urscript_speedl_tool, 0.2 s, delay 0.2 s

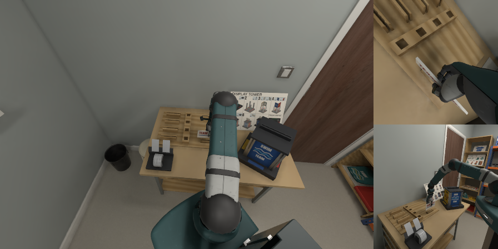R 160 844 650, 2 78 -62, -3 62 78, 0, tips 19 56 113, 23 67 96, 4 69 101. Base. Head -30 48. Camera 940, 0 74 67, 100 0 0

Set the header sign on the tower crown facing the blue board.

speedl(in_tool([-0.140, -0.166, -0.145, 0.09, 0.04, -0.03]), a=5)
rq_move(255)
set_thumb([0.000, 0.000, 0.000])
set_index([0.000, 0.000, 0.000])
set_middle([0.000, 0.000, 0.000])
set_base([0.000, 0.000, 0.00])
set_head([0.00, 0.00])
